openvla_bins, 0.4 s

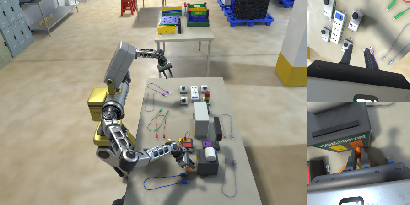R 237 382 1395, 67 62 41, -7 61 -79, 13. L 125 -214 1878, 40 75 53, -91 37 16, 34. Base. Camera 1208, -7 -80 -60

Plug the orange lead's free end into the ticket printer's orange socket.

134 127 126 128 128 128 0 128 128 128 128 128 128 79 128 128 128
